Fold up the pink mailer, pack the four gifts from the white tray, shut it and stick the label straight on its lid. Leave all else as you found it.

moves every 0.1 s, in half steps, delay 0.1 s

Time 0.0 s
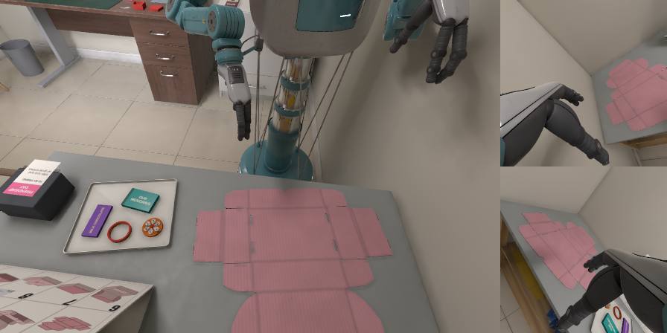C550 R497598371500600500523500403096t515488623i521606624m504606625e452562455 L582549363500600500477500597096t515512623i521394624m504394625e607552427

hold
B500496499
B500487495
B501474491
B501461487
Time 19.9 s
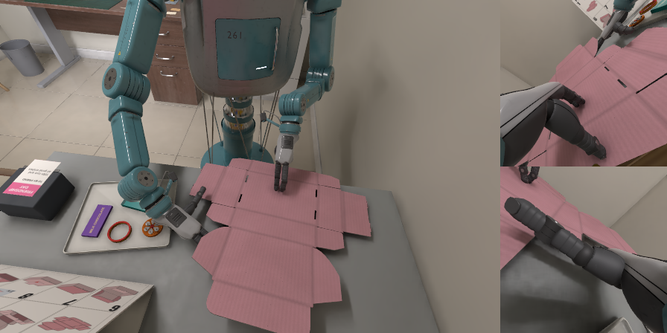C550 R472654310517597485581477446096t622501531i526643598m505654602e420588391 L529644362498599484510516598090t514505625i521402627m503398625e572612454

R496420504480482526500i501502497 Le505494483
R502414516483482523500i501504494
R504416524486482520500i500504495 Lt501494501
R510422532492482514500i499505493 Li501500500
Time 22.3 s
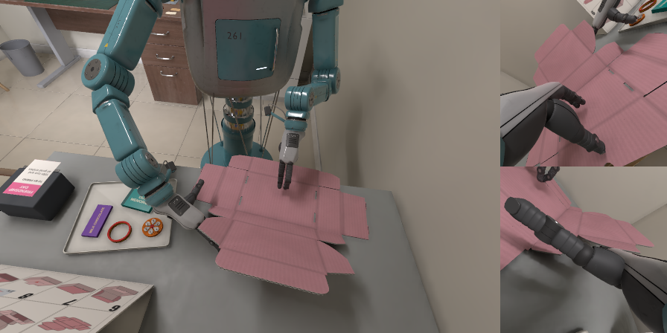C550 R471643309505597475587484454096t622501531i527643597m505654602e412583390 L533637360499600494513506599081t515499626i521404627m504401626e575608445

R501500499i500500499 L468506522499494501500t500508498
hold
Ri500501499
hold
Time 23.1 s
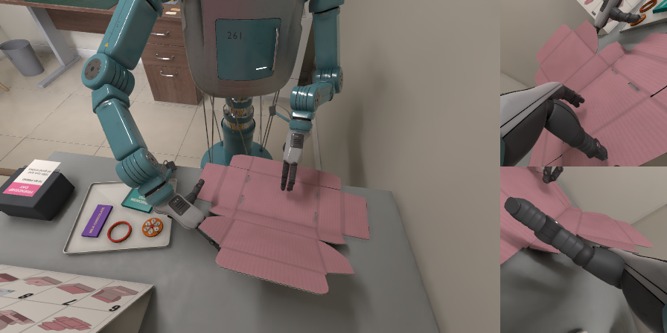C550 R471643309505597475587484454096t622501531i527644596m505654602e412583390 L535637358500600495515505599094t515508624i521399626m504399625e577608444

L590500437503516500500
R500500500 L591498435503518500500
L594498435503518500500
L595500434503518500500
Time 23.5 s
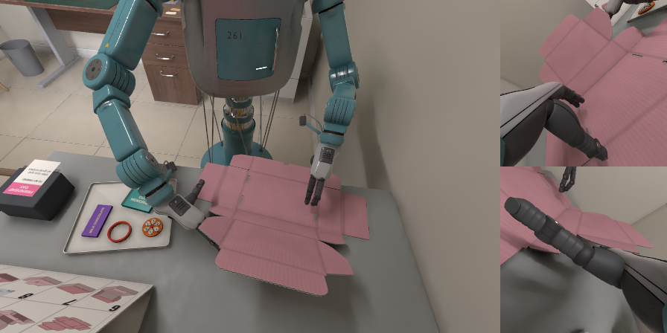C550 R471644309506597476587483454096t622501531i527644596m505654602e412583390 L553636346500600498527502596094t515508624i521399626m504399625e587600436

L593504437501518499500
L589518444501520499500
Ri500499500 L582534451501520499500
L555542470500514500500
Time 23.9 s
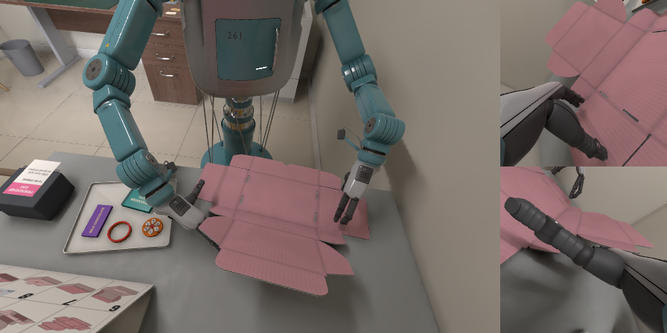C550 R471644309506597476587483454096t622501531i527644596m505654602e412583390 L573638333500600500540500592094t515508624i521399626m504399625e591589425

L527540487
L508536497499502499500
Ri500500501 L504532501
Ri500499502 L503532506
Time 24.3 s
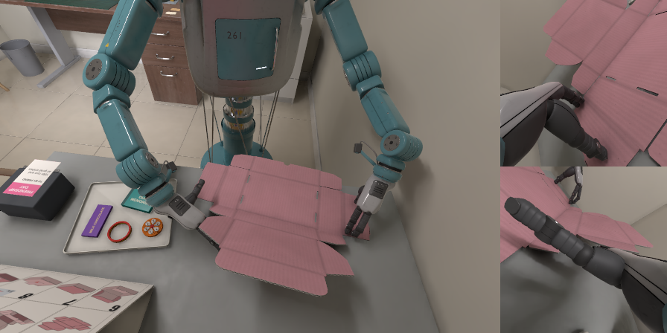C550 R471643309506597476587483454096t622501531i527643597m505654602e412583390 L580644328499600499546502589093t515508624i521399626m505400625e588585419

Ri500498503
Ri500501500 Lt499497501m499496501
Lm498496501
Lt499496501m498495501
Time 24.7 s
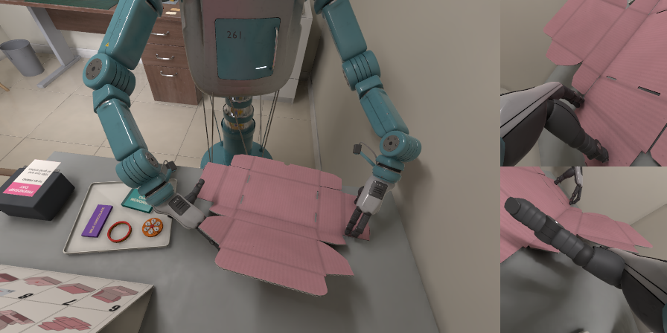C550 R471643309506597476587483454096t622501531i527642598m505654602e413583390 L580644328499600497546503589094t516510624i521399626m505402624e588585418

Ri500500499 Lt499496501
R503502497i500501499 Lm497494501
R504502496 Lt499495501
Ri500500499 Lm497493501
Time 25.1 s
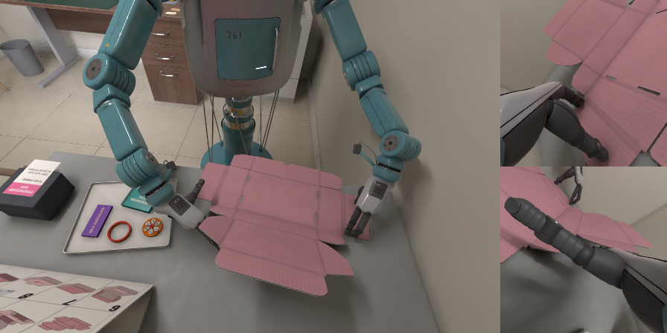C550 R471643309506597476587483454096t622501531i527644596m505654602e413583390 L580644328499600497546503589094t516509624i521399626m505401625e588585418

Ri500503495
Lt499495502
Ri500502497 Lt499494502m497493502
R506484500496494504500i500498503
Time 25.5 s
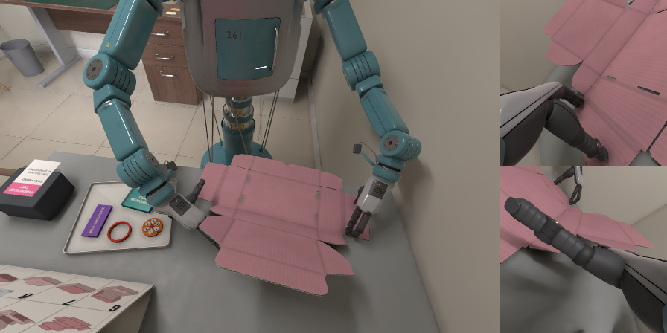C550 R472643309506597476587483454096t622501531i527647592m505654602e413583389 L580644328499600497546503589094t516509624i521399626m504400625e588585419

R514452506490486513500i499494508 Lm497493501
R521430513489478517500 Lt498495501
R523424522492476517500i499494507 Lm497493500
R526432537499480513500i500495505 Lm497493500
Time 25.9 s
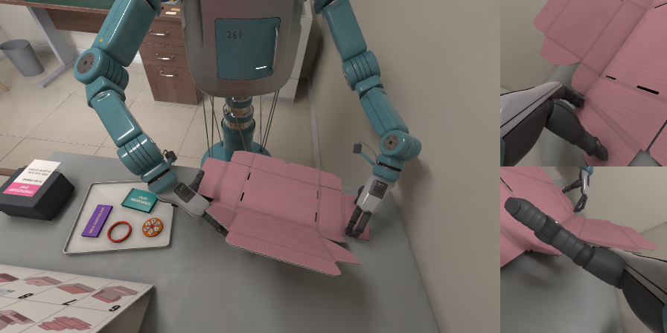C550 R474632312501595470593488466096t622501531i526642599m505654602e410580389 L581644328499600497546503589094t515508624i521399626m504399626e588585419

R533442549506488506500i501499501
R540456559513494501500i502504496 Lt498494501m497493500
R549468565517496497500i502509490
R556480566516498496500i502508490
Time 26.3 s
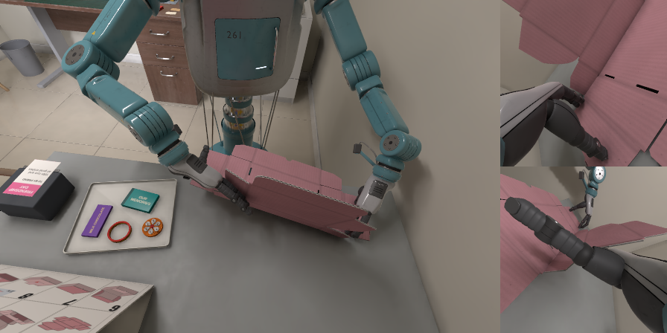C550 R481621323499596474596493473096t622501531i527641600m505654602e405576388 L581644328499600497546503589095t515508624i521399626m504398626e588585419

R560490567513498496500i501504494
R550498552i502503495 Lm498494500
R526502525
R510502504503500500500i502504495 Lm498495500
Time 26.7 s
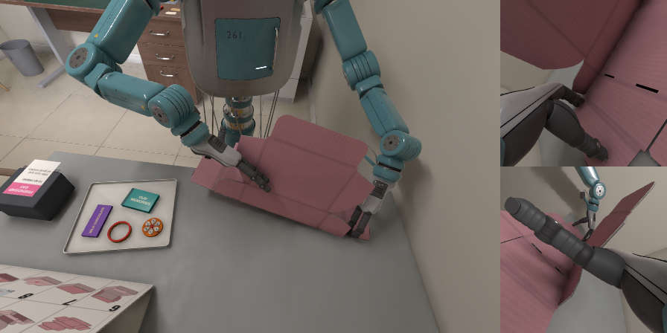C550 R491618336502598480596493473096t622501531i527645595m505654602e407577388 L581644328499600497546503589095t515508624i521399626m504397625e588585419

Ri502504495 L501532507t498493501
R501502496i501503494 Lm498496500
Ri501503495
R503500497t490490533i496479522m500453523 Lm499497501
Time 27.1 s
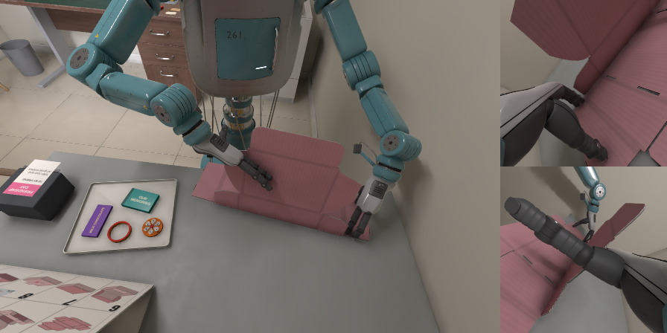C550 R491618336502598481596493473096t622501531i528648591m505654602e407577388 L581644328500600498546502589095t515508624i521399626m504397625e588585419

R508494497501498501500t469485562i493447535m500442524 Lt499493502
R513488498503498503500t441489576i494449530m500450515 Lm499498501
R514488500501498504500t416504561i497466513
R513488501501498504500t422514534i500483502m499490500
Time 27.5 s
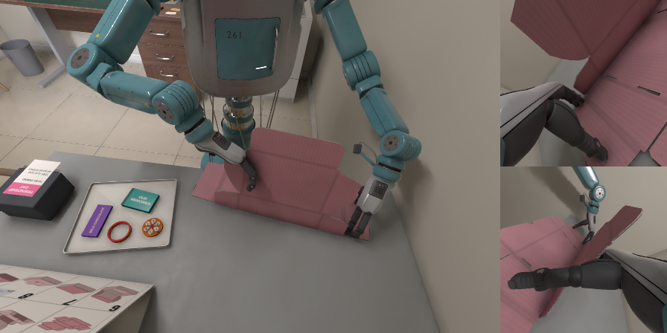C550 R493616337501598482596494473096t580485602i521599624m505597625e408577387 L581644328500600497546503589095t515508624i521399626m504397625e588585419

R513486501503498503500i500486500m499489500 Lt498492502
R514484500503498503500t479510502i500487500m500488500 Lm499498501
R513486498503498503500t494510500i500488500m500488500
R511488500503498503500t498509499i501488500m500488500 Lm499499501
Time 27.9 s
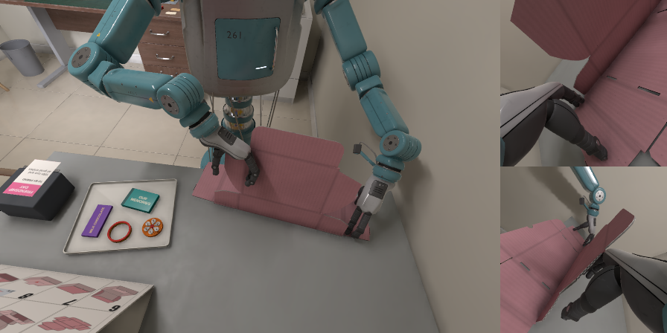C550 R495613338499599483597497474067t516501625i520582625m504584625e411575385 L581644328500600497546503589094t515507624i521399626m504397625e588585419

R513488501503498503500t499510500i501488500m500488500
R514486500503498503500t500510500i501488500m500488500
R514486500503498503500t500512500i500489500m500488500 Lt499493501
R510490498t500511500m500489500 Lm499500501
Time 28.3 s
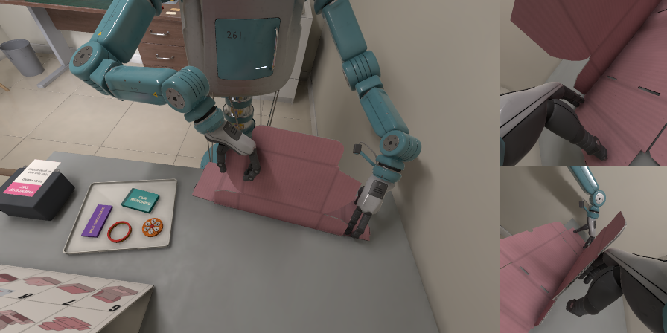C550 R497610338497599485597499476040t515513625i521567625m504569625e413574383 L581644328500600497546503589094t515507624i521399626m504397625e588585419

R506498497501500501500t500511500i500495500m500495500
R503502497t500511500i500496500m500496500 Lt499492501
Rt500512500
Rt500504499i500496499m500497499 Lm499501501
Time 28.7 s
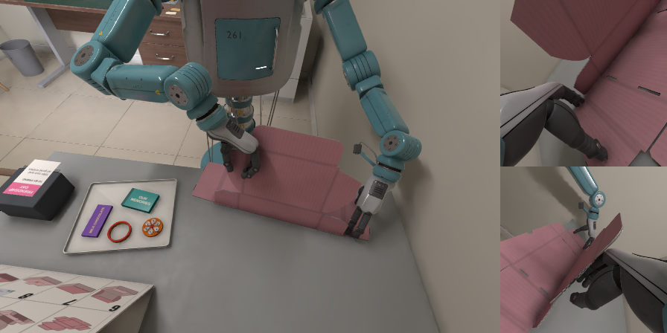C550 R498609339496599486597500476019t515527625i521561626m504561626e414573382 L581644328500600497546503589095t515508624i521399626m504398625e588585419

Rt501510497i500491497m500495498 Lt499491502
R508508500503500500500t502516494i499487495m500494497
R521516504504500499500t501513496i499491497
R533526507507500499500t501507498i500496499 Lm499502501
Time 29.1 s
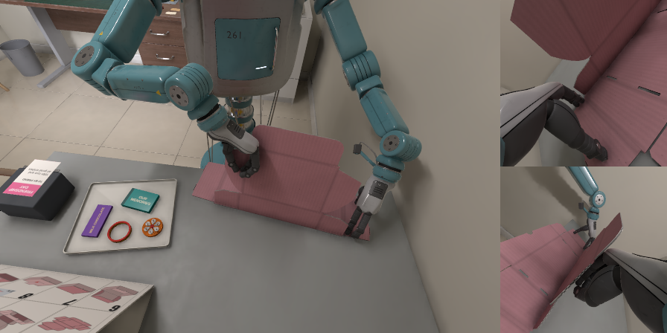C550 R499609339497599487597500476000t516540621i520551622m504555623e415573382 L581644328500600497546502589095t515508624i521399626m504398625e588585418

R538530510507500499500t500502500i500499500m500500501e527508495
R541532512510500498500t500501500i501500500m500501501
R541534512511500497500t499494503i501508503m500505503
R543540511514500497500m500505502 Lt499490503
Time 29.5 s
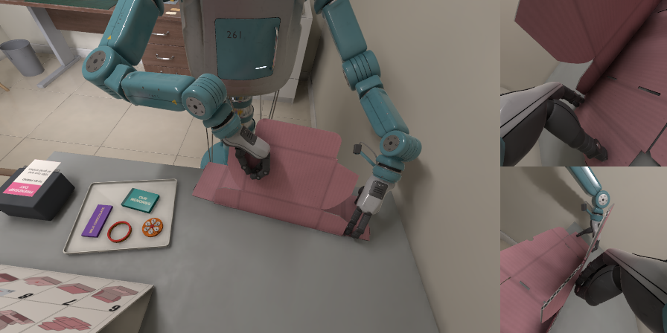C550 R507615342498600493597500475000t516540622i521552623m504555624e420575381 L581644328500600497546502589095t515508624i521399626m504398625e588584418

R542544502511500497500i500508502 Lm500503501
R540546491507500499500i500506501
R532546481i500505501
R525544474
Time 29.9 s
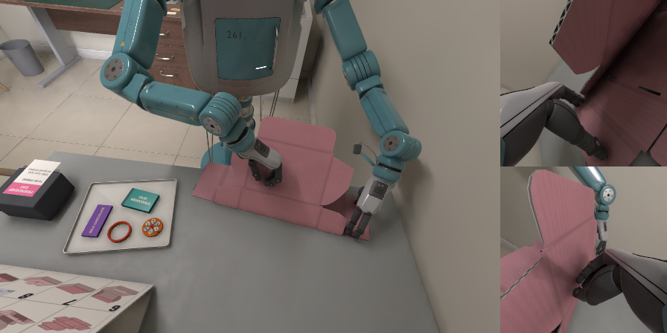C550 R515624343499600500597500476010t515534624i521559625m504559625e429579382 L581644328500600497546502589094t515508624i521399626m504398625e588584418

R519540469i500503501
R517538466
R514536466 Lm499504502
R511530474i500501501 Lt500490502
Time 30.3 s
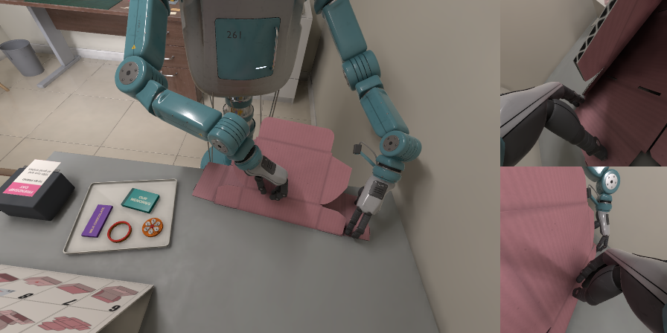C550 R519631337500600500597500476011t515534624i521561626m504559625e437580382 L581644328500600498545502589094t515508624i521399626m504398625e588584418

R507522487
R504514499
R503514506
Ri501503500 Lt500490501m499505501
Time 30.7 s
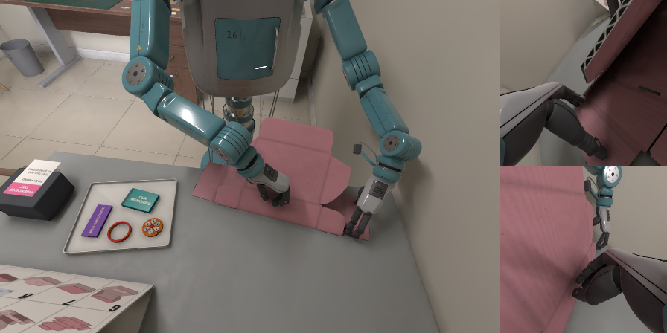C550 R520634334500600499597500475010t515534624i520559626m504559625e441580382 L581644328500600497546502589094t515507624i521399626m504398625e588584418

R501514504
hold
hold
R500510503 Lm499506502
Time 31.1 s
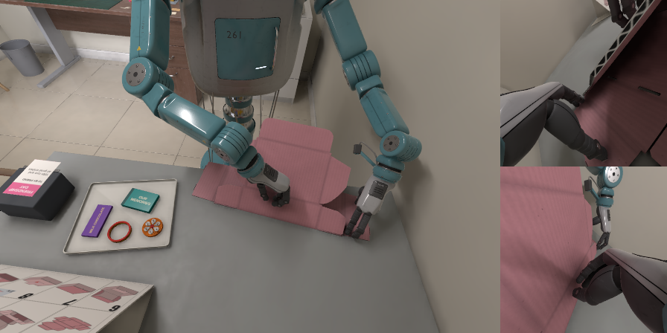C550 R520634335500600499597500475010t515534624i521559625m504559625e440580382 L581644328500600498546502589095t515508624i521399626m504398625e588584418

Ri501504502
Lt500489503
hold
hold
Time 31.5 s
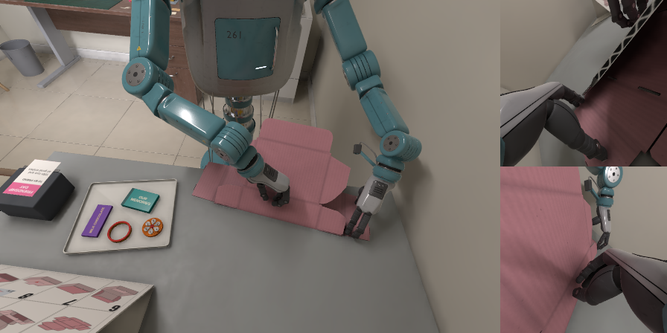C550 R520634335500600499597500475010t515534624i521559625m504559625e440581382 L581644328500600497546503589094t515508624i521399626m504398625e588584418

Ri501504501
L502532510507500499500
hold
Lm500507502
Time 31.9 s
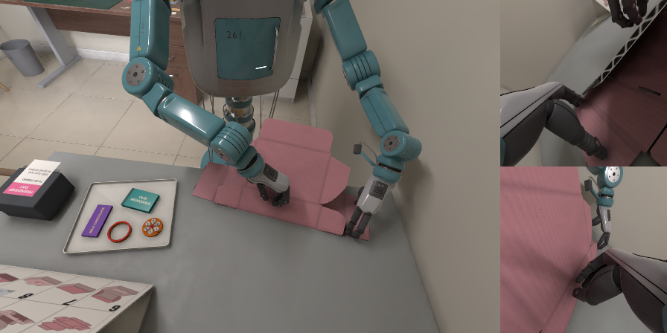C550 R520634335500600499597500475010t515534624i521559625m504559625e440581382 L581644328500600497546502589094t515507625i521399626m504398625e588584418

R501516501
R501522501
R500526503 Lm500507501
R497528503
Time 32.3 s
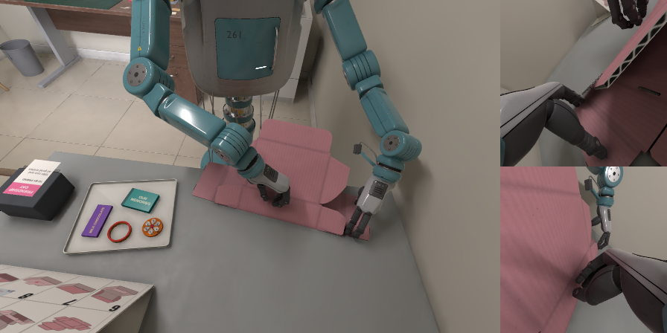C550 R521635335501600499597499475009t515534624i521558625m504559625e441581382 L581644328500600497546503589093t515507625i521399626m504398626e588584418

R497532503i501506502
R499534504503498503500i501507502
R497534506 Lt501491501
R496534507i501509503
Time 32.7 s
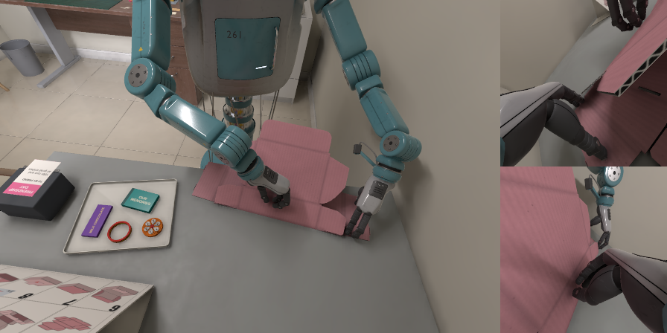C550 R521636334502600499597498476008t515534624i521556624m504559625e441581382 L581644328500600497546502589093t515507625i521399626m504398625e588584418

R494536506i501510503 Lm500508501
R494538506i501511504 Lt501491502
Ri502512504
R494538509i502513504
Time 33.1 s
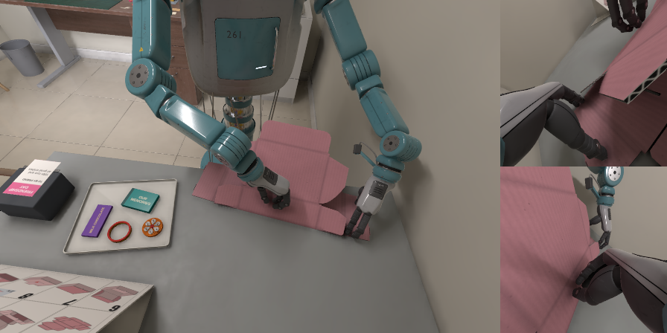C550 R521637334502600499597497476008t515534624i521555624m504559625e442581383 L581644328500600498546502589094t515508624i521399626m504398625e588584418

Ri502514504
R494538509i502515504 Lm500508502
R494540509i502516504
hold
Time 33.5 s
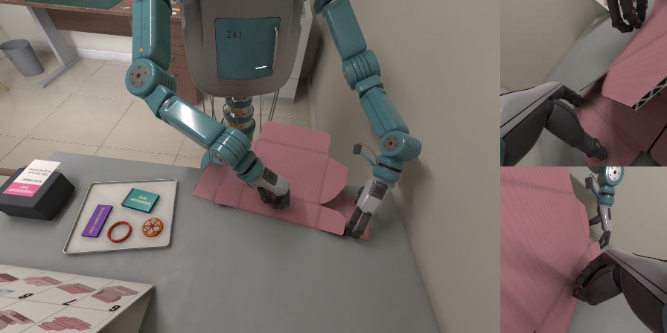C550 R521637334503600499597497476008t515534624i521556624m504559625e442582383 L581644328500600498546502589094t515507624i521399626m504398625e588584418

Ri502517504
R496540507i502518504 Lm501509502
Ri502519505
hold
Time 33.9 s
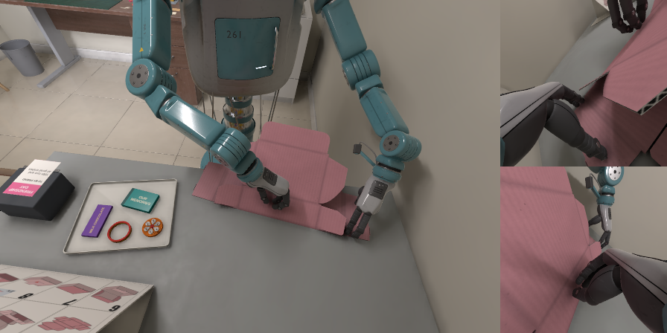C550 R521637334502600499597497476008t515534624i521556624m504559625e442582383 L581644328500600497546502589094t515507624i521399626m504398625e588584418

Ri502520505 Lt501492502
R497540509i502521504 Lm500509501
hold
R497540509i502522503
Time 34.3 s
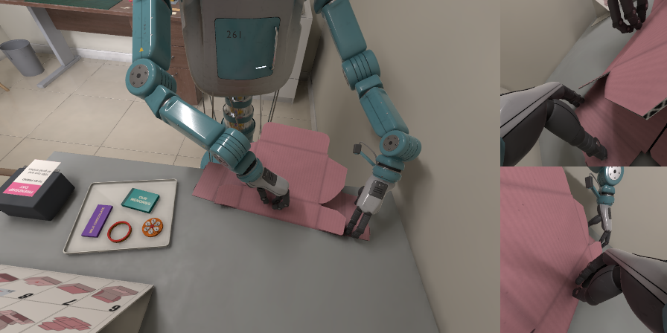C550 R521637334502600499597497476008t515534624i521556625m504559625e442582383 L581644328500600497546503589093t515507624i521399626m504398625e588584418

Ri502523503 Lt502492502m501509501
hold
Ri502523504 Lm501510501
R499538507
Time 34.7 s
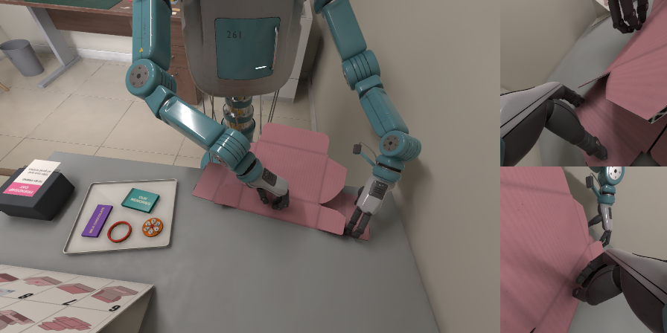C550 R521638334502600499597497476009t515534624i521558624m504559625e442582383 L581644327500600497546502589093t515507625i521399626m504398625e588584418

Ri503523504
R500540508i503523504 Lt502493501
R499538510i503523504
R499538510
